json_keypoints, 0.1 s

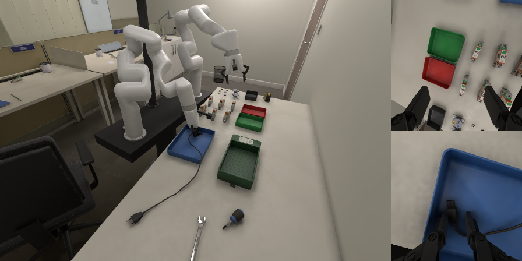R 369 -163 795, 23 11 -97, 44 -90 0, 31. L 441 180 994, 35 -14 -93, -87 -41 -26, 89. Camera 774 -874 1394, -40 70 -59, 85 52 4
{"right": {"points": [341.7, -176.8, 910.8, 358.2, -140.2, 794.8, 380.7, -186.0, 794.8]}, "left": {"points": [399.4, 196.6, 1105.3, 393.6, 157.1, 979.7, 488.5, 202.3, 1008.4]}}

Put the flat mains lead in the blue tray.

{"right": {"points": [341.9, -177.2, 926.3, 358.4, -140.5, 810.4, 381.0, -186.4, 810.3]}, "left": {"points": [399.1, 196.4, 1105.3, 393.5, 156.9, 979.7, 488.4, 202.2, 1008.4]}}
